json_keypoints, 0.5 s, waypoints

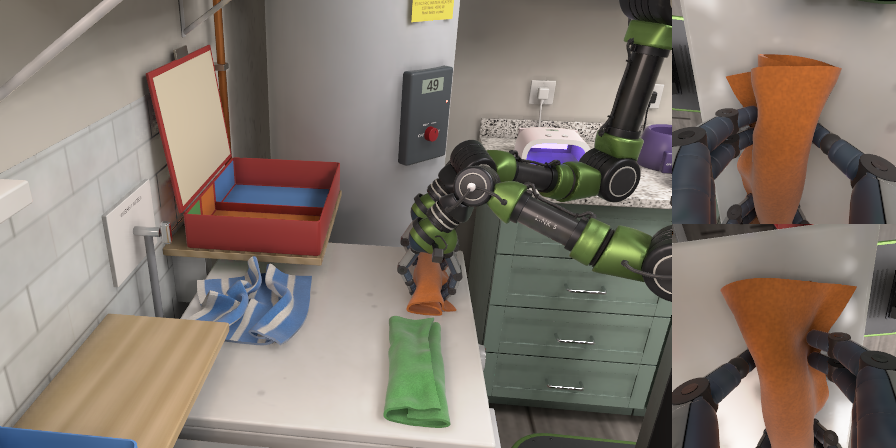R 497 -60 21, 0 0 -100, -100 0 0, 40, tips 0 -28 145, 12 29 147, -12 30 146. L 499 63 22, 0 0 -100, 100 0 0, 42, tips 0 29 145, 12 -30 146, -12 -31 147. Base. Camera 557 1081 628, 11 -90 -42, -99 -13 1
{"right": {"points": [496.8, -60.0, 141.2, 526.7, -60.3, 21.2, 466.8, -60.2, 21.2], "thumb": [0.0, -27.7, 144.9], "index": [11.5, 29.0, 146.5], "middle": [-11.5, 29.6, 146.5]}, "left": {"points": [498.7, 63.5, 141.8, 529.9, 63.3, 21.8, 467.7, 63.1, 21.7], "thumb": [0.0, 28.9, 144.9], "index": [11.5, -30.2, 146.3], "middle": [-11.5, -30.6, 146.5]}, "base": [0.0, 0.0, 0.000]}

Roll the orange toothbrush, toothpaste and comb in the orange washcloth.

{"right": {"points": [496.0, -60.0, 140.9, 524.9, -60.2, 21.1, 468.7, -60.2, 20.7], "thumb": [0.0, -25.9, 144.4], "index": [11.5, 27.5, 146.3], "middle": [-11.5, 28.0, 146.6]}, "left": {"points": [497.7, 63.5, 141.6, 527.8, 63.3, 21.9, 469.8, 63.2, 21.3], "thumb": [0.0, 26.6, 144.8], "index": [11.5, -28.1, 146.2], "middle": [-11.5, -28.3, 145.8]}, "base": [0.0, 0.4, 0.000]}
